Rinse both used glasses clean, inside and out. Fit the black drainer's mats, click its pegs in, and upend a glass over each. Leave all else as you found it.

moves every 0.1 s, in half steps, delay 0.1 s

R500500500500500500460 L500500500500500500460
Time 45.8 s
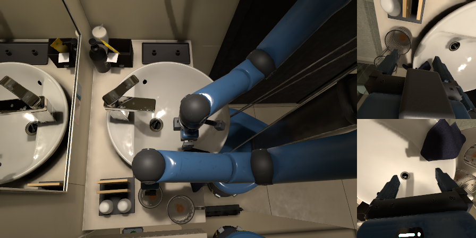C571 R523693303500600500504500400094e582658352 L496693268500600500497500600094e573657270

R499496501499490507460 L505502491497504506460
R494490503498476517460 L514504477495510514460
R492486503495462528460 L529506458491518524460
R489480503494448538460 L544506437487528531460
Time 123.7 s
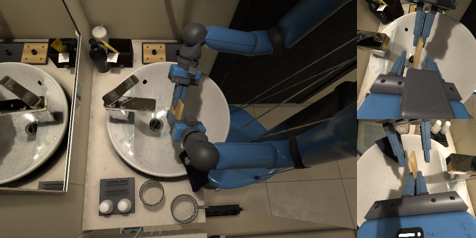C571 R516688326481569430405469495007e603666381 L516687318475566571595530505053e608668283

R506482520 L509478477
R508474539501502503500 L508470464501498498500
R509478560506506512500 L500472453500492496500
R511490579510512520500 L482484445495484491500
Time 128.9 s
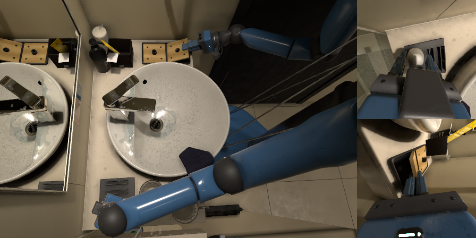C571 R524718406410542495458409498007e645666375 L458716243471595510531500595053e550655265

L508450497
L510462498
L504498500
L499534502
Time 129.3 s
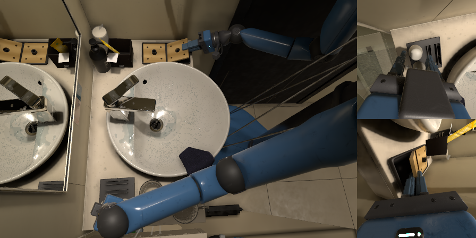C571 R524718406410542495458409498007e645666375 L459707243471595509531500595053e551656265

L496546503
L495542502
L497524501
L500506500
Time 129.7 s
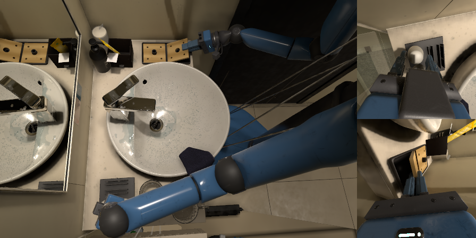C571 R524718406410542495458409498007e645666375 L459715243471595510531500595053e551656265

hold
hold
L503476499
L505454498
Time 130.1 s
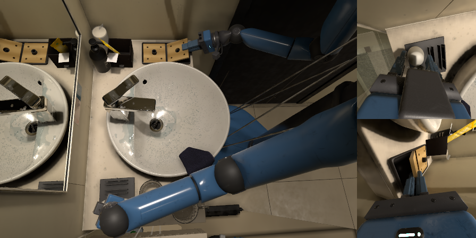C571 R524718406410542495458409498007e645666375 L459716243471595510531500595053e551656265

L505450498
L503462499
L496496500
L490532502
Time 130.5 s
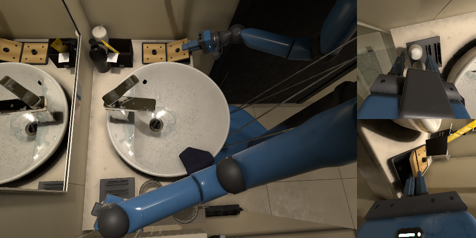C571 R524718406410542495458409498007e645666375 L459707243471595509531500595053e551656265

L490546502
L492540503
L496524503
hold
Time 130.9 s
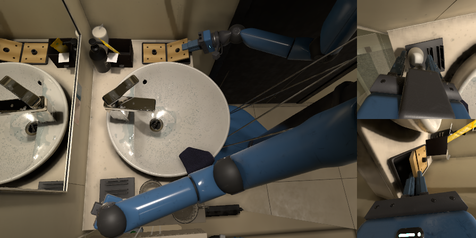C571 R524718406410542495458409498007e645666375 L457716243471595510531500595053e549655265

hold
hold
hold
R500500500500500500531 L501500498500500500473
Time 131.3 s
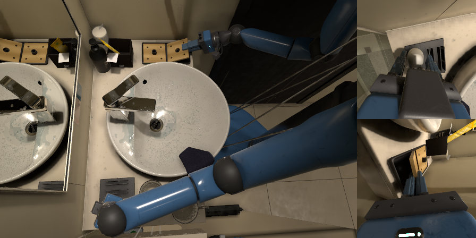C571 R524718406410542495458409498007e645666375 L457716243471595510531500595053e549655265

hold
L500498500
hold
hold
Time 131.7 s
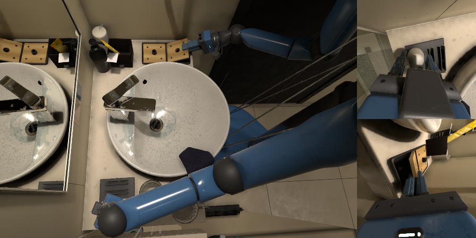C571 R524718406410542495458409498023e645666375 L457716243471595510531500595040e549655265

hold
R502498501 L500496500
R511492501 L500478500
R521486501 L500456500
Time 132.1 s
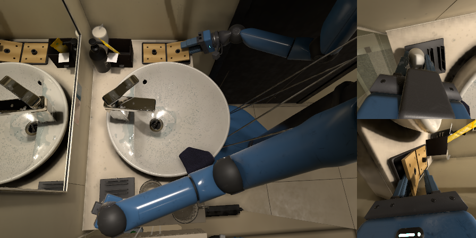C571 R525718406410542495458409498038e646666375 L457715243471595510531500595039e549655265

R537478502 L505444509
R551474500 L511440523502502501500
R552476489496502494500 L524450551502508501500
R548480474493506488500 L535464576502510501500
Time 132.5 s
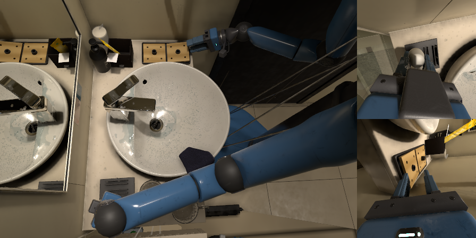C571 R534713406410543495457410498038e653663368 L459703247470595510532500595039e552657268

R543486456486510482500 L542470593502512501500
R541490446483512479500 L546472599502514501500
R533492454487510481500 L551474602502514501500
R522494468489508486500 L557474604502514501500
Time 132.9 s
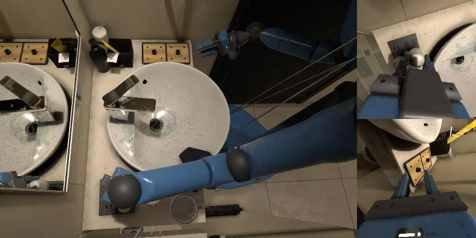C571 R543711396417555496445417510038e665658371 L468696267471595514541500591039e562663276

R512498484 L563480601502514501500
R505500494 L569486597503514499500
L578490592503514499500
L582494588501512498500
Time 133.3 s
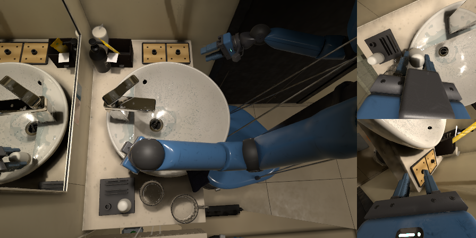C571 R545710393419559497442420515038e668657373 L483692289472594517550499586039e575667282

L587498583500512500500
L587502582500512500500
L582504588499514497500
L571502598499516497500
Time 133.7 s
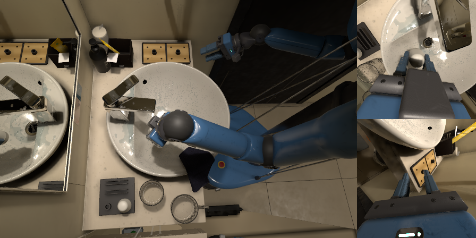C571 R545710393419559497442420515038e668657372 L502692308473594519558500582039e590669283

L551500606500516500500
L534498614502518501500
L514496620503520499500
L497496623502520501500
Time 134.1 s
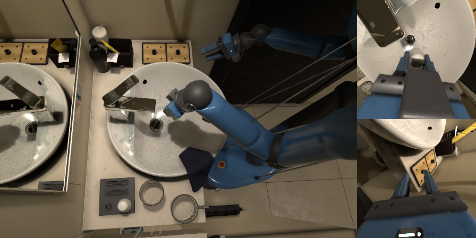C571 R545710393419559497442420515038e668657372 L512691331476595522568500573039e589669285

L484496623502520501500
L477500622502522501500
L474504620500522500500
L470508619500520500500
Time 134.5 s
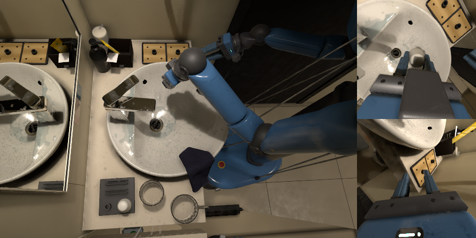C571 R545710393419559497442420515038e668657372 L509691358480595525579500562039e576665298

L466512617501520498500
L463514615501520498500
L459516613500520500500
L458520611500518500500
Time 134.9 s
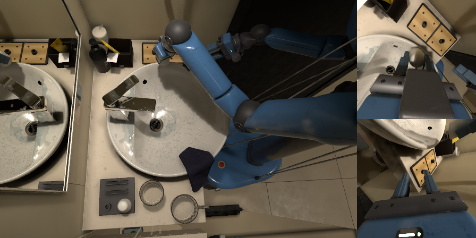C571 R545710393419559497442420515038e668657372 L501694383485595527587500549039e563657314

L462524597500516500500
L470528581500514500500
L480534550500510500500
L490536522
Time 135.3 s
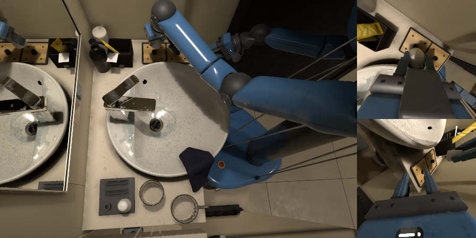C571 R545710393419559497442420515038e668657372 L495699401488595528592499540039e555647326

L496526505
hold
hold
hold
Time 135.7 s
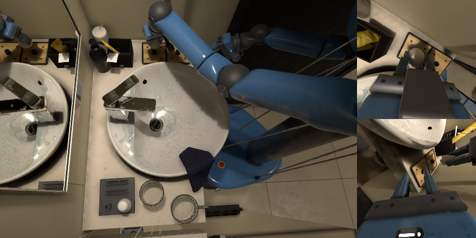C571 R545710393419559497442420515038e668657372 L493704404489595528593500538039e553644328

hold
hold
L499518502
L499534502
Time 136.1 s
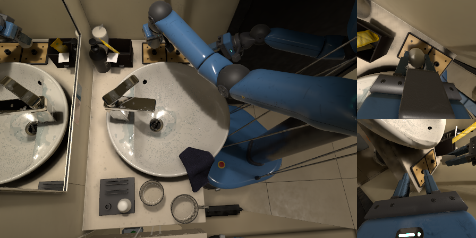C571 R545710393419559496442420515038e668657372 L493705404489595528593500538039e553644328

L499538502
L497534501
L500526500
L501520498
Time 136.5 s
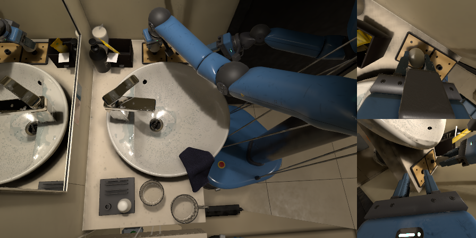C571 R545710393419559496442420515038e668657372 L493713404489595528593499538039e552642329

L501516498
L502520501
L499510502
hold
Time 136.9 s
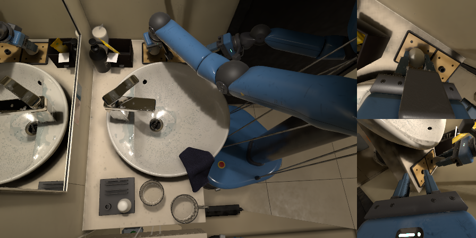C571 R545710393419559497442420515038e668657372 L493717404489595528592500538039e552642330

L502502501
R500498500
hold
hold
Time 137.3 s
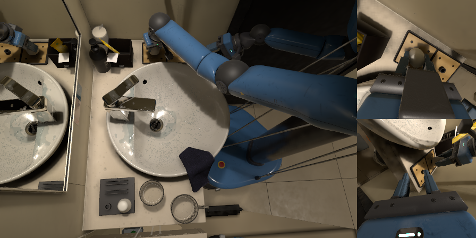C571 R545710393419559496442420515038e668657372 L493717404489595528592500538039e552642330

hold
hold
hold
hold
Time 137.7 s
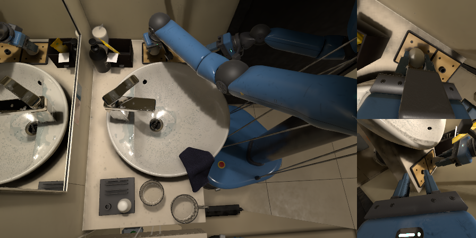C571 R545710393419559496442420515038e668657372 L493717404489595528592500538039e552642330

hold
hold
hold
L501508503
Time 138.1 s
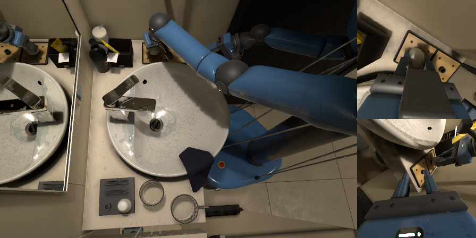C571 R545710393419559497442420515038e668657372 L493717404489595528592500538039e552642330

L499516502
L500522500
L500528500
L502534501
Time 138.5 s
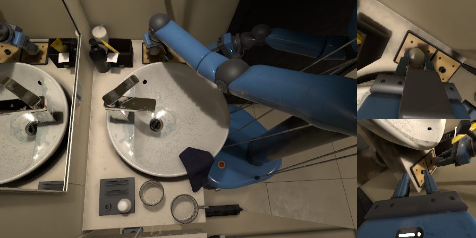C571 R546710392419558497442420514038e668657372 L493717404488595529593500538039e551641330

L502536501
L502538501
hold
hold
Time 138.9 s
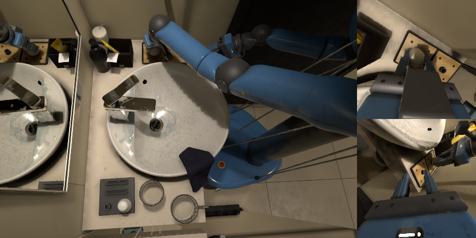C571 R546709392419558497442420514038e667657372 L493717404488595530592499538039e550640331

L502530501
L502520501
L502510501
L501500503
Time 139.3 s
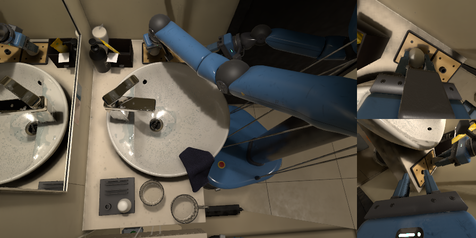C571 R546710393419558497442420515038e667658373 L493717404489595529593499538039e552642330

L501492503
L501486503
hold
hold
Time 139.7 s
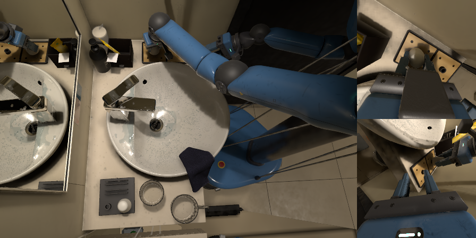C571 R545710393419559496441420515038e668658373 L493716405488595528593500538039e552642330

L501494498
hold
hold
hold
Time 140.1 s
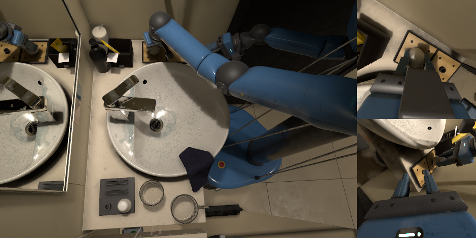C571 R545710393419559496442420515038e668657372 L493716404488595528593500538039e552642329

hold
hold
hold
hold
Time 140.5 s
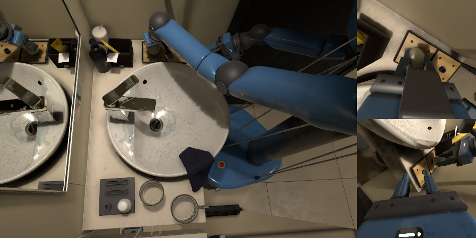C571 R545710393419559496442420515038e668657372 L493716404488595528593500538039e552642329

hold
hold
hold
hold
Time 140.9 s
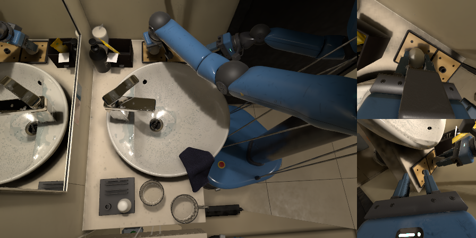C571 R545710393419559496442420515038e668657372 L493716404488595528593500538039e552642329

hold
hold
L500500500
L502504501
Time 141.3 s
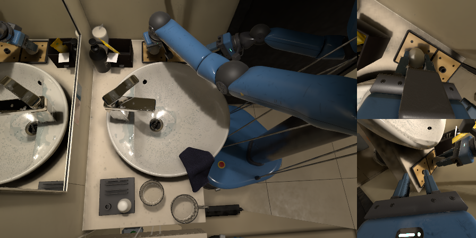C571 R545710393419559496442420515038e668657372 L493716404488595528593500538039e552642330

L502504501
L503504499
L501502498
hold
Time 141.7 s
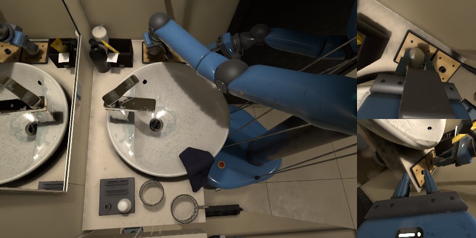C571 R545710393419559496442420515038e668657372 L493717404489595528593500538039e552642330

hold
hold
hold
hold
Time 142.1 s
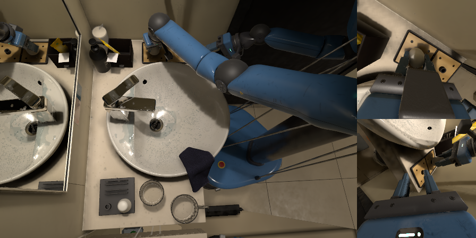C571 R545710393419559496442420515038e668657372 L493717404489595528592499538039e551641330

hold
hold
hold
hold
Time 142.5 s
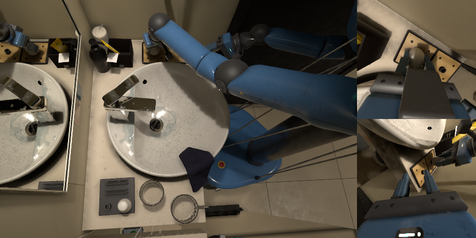C571 R545710393419559496442420515038e668657372 L493717404489595528592499538039e551642330

hold
L501498498500500500515
hold
hold
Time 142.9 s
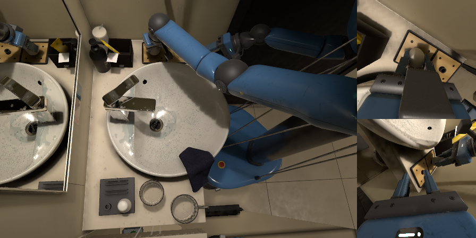C571 R545710393419559496442420515038e668657372 L493717404489595529592499538039e551642330

hold
hold
R500500500 L500500500
L500492500
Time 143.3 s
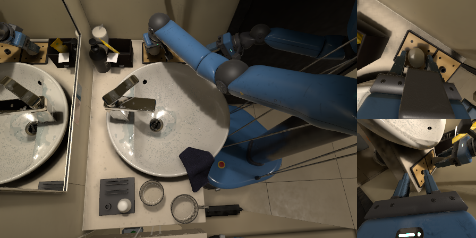C571 R545710393419559496442420515038e668657372 L493717404489595528592499538054e552642330

L502470496
L504450491
L507442481501498503500
L512448461503494504500
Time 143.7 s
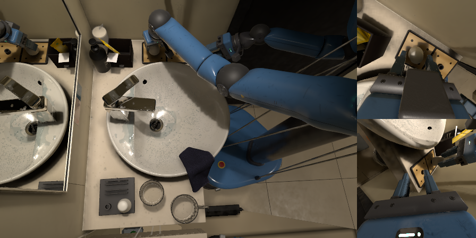C571 R545710393419559496442420515038e667658372 L494709403489595529592499538054e555646326

L519466436504486506500
L526482413505478509500
L532488396506474512500
L535488386506472512500
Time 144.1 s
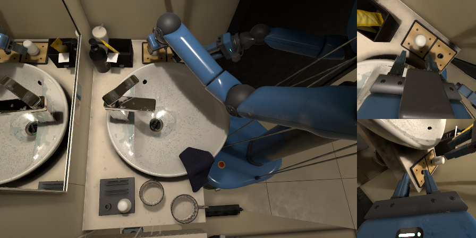C571 R545710393419559496442420515038e667658372 L498702387480593530587503549054e567660310

L532490382506472512500
L525492381506472510500
L520494379505472509500
L516494377503472508500
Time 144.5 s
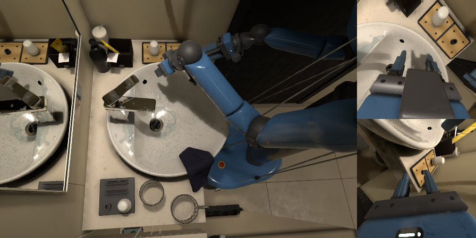C571 R545710393419559496442420515038e667658372 L505700362466590529574507567054e584668291

L511496375503472508500
L505496374502472505500
L496496374501474503500
L486496376500476500500
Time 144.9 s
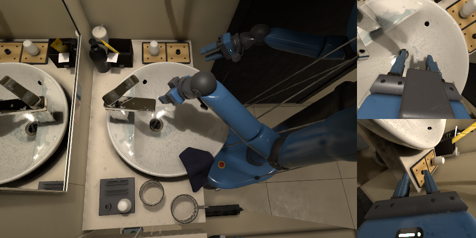C571 R545710393419559496442420515038e667658372 L507698334457587523559508581054e599669279

L476498378501476498500
L469498379500478496500
L462498380499480493500
L454496383499480493500
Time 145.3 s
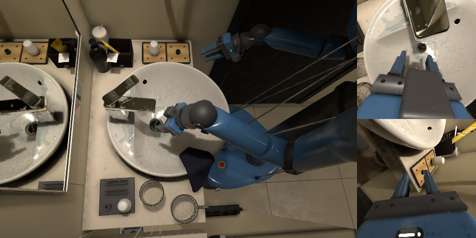C571 R545710393419559496442420515038e667658372 L503697311455588517546507588054e603669279

L451498384498480490500
L449498383499482488500
L449496385501482489500
L450496386500482491500
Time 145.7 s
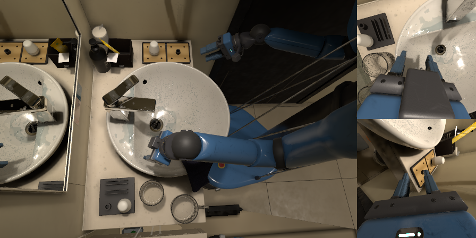C571 R545710393419559496442420515038e667658372 L492697282460591511532503595054e588669281

L451496384498484490500
L452496386499484488500
L452496391500484491500
L460496403500486491500
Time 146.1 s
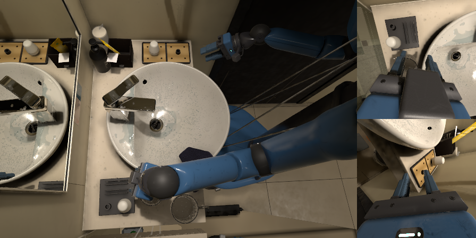C571 R545710393419559496442420515038e667658372 L481696258466594507521501598054e572666274

L470496428501490494500
L479496455499494497500
L492498480498496499500
hold
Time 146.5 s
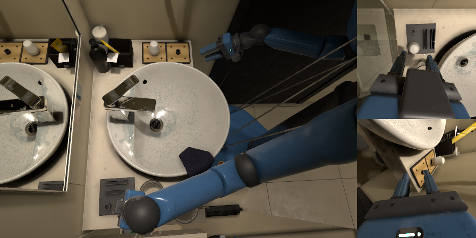C571 R545710393419559496442420515038e667658372 L475695244470595505514500599054e564663269

hold
hold
hold
hold
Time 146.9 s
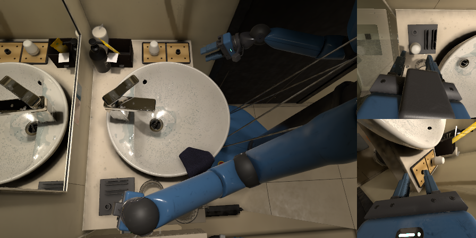C571 R545710393419559496442420515038e667658372 L475695244470595504514500599054e564663269

hold
L497516501
L494536499
L489550499
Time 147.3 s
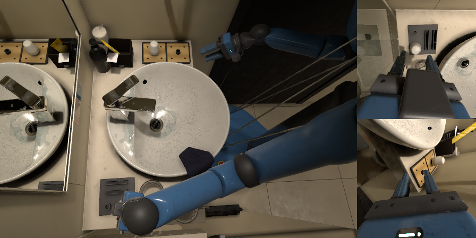C571 R545710393419559496442420515038e667658372 L475697244470595504514500599054e564663269

L489558499
L491556500
L493548501
L495538502
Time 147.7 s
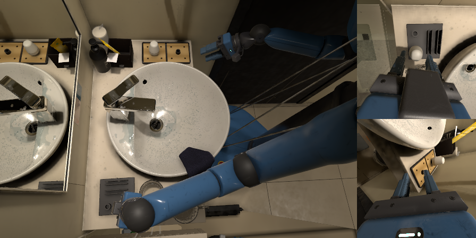C571 R545710393419559496442420515038e667658372 L473710244470595504514500599054e564663270

L496530500
L497518501
hold
hold
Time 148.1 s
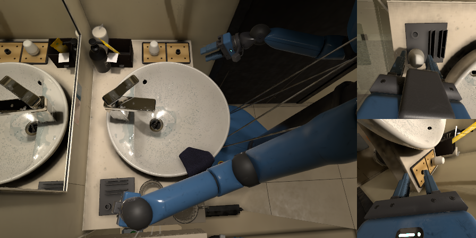C571 R545710393419559496442420515038e667658372 L472716244470595504514500599054e564663270

hold
L500498500500500500472
hold
hold
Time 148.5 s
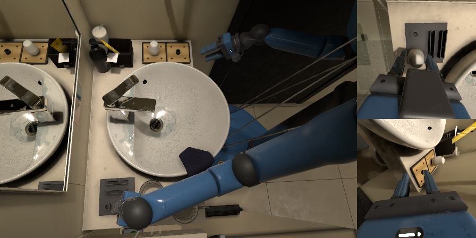C571 R545710393419559496442420515038e667658372 L472716244470595504514500599054e564663270

hold
hold
hold
L501488498
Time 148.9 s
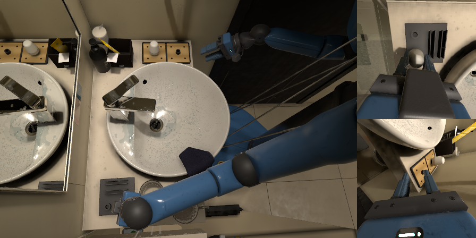C571 R545710393419559496442420515038e667658372 L472716244470595504514500599039e564663270

L500466500
L501448507
L503440517501502503500
L510444540502508505500
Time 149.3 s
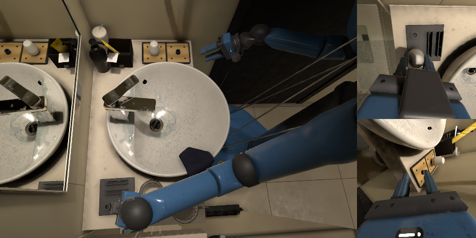C571 R545710393419559497442420515038e667658372 L472707245469595504514500599038e564663270

L515456571503512508500
L519464595503514512500
L523466610502518514500
L532470615503518512500
